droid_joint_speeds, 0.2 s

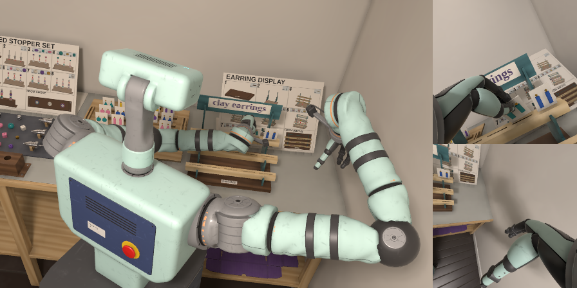R joints 77 102 -37 121 -125 128 -154, 358 -351 422, -23 13 -96, 84 -48 -26, 81, tips 13 -10 103, 18 89 104, 3 90 105. L joints 63 4 -51 72 11 -100 129, 628 -46 210, 62 -8 -78, -72 -48 -51, 0, tips 14 -34 105, 19 -43 105, 4 -44 105. Torso joints 289. Base. Camera -461 -389 1089, 69 30 -65, 49 -87 11

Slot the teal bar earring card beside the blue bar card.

[0.00, 0.00, 0.00, 0.00, 0.00, 0.00, 0.00, 0.00, 0.000, 0.000, 0.000, 0.000, 0.000, 0.000, 0.000, 0.000, 0.000, 0.01, 0.08, -0.08, 0.02, 0.03, 0.14, -0.14, 1.00, 0.000, 0.000, 0.000, 0.000, 0.000, 0.000, 0.000, 0.000, 0.000, 0.000, 0.000, 0.000, 0.00]
